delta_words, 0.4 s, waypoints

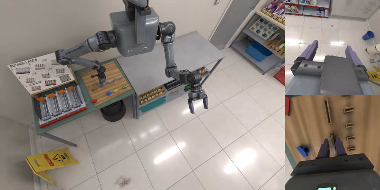R -406 1172 800, -22 97 -12, -51 0 86, 24. L 402 749 331, 26 62 -74, -94 0 -33, 94. Base. Camera 2075, 4 87 50, 100 -4 0

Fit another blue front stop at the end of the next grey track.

R down 8 away 1 tipaway 0 close 24 L right 0
